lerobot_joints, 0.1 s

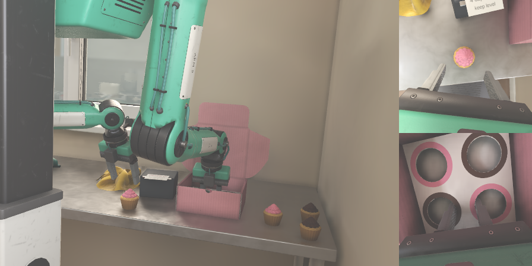R joints 0 -9 -3 83 -6 -69 -9, 514 -145 814, 26 6 -96, 22 -98 0, 36. L joints -8 17 -44 111 -8 -78 45, 356 78 885, 34 -3 -94, -6 -100 1, 76. Torso joints 907. Base. Camera -540 -558 1187, 91 40 -14, 41 -91 7
{"right_j1.pos": 0.4, "right_j2.pos": -8.8, "right_j3.pos": -3.2, "right_j4.pos": 83.4, "right_j5.pos": -6.2, "right_j6.pos": -68.9, "right_j7.pos": -8.8, "right_grip.pos": 33, "left_j1.pos": -8.4, "left_j2.pos": 16.8, "left_j3.pos": -44.3, "left_j4.pos": 110.8, "left_j5.pos": -7.8, "left_j6.pos": -78.1, "left_j7.pos": 44.8, "left_grip.pos": 69, "t1.pos": 906.7, "forward.pos": 0.0, "left.pos": 0.0, "turn_left.pos": 0.0}

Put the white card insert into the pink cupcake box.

{"right_j1.pos": 0.5, "right_j2.pos": -8.5, "right_j3.pos": -3.2, "right_j4.pos": 81.1, "right_j5.pos": -6.2, "right_j6.pos": -66.3, "right_j7.pos": -8.7, "right_grip.pos": 57, "left_j1.pos": -8.4, "left_j2.pos": 16.9, "left_j3.pos": -44.3, "left_j4.pos": 110.9, "left_j5.pos": -7.8, "left_j6.pos": -78.1, "left_j7.pos": 44.8, "left_grip.pos": 69, "t1.pos": 906.8, "forward.pos": 0.2, "left.pos": 0.0, "turn_left.pos": 0.0}
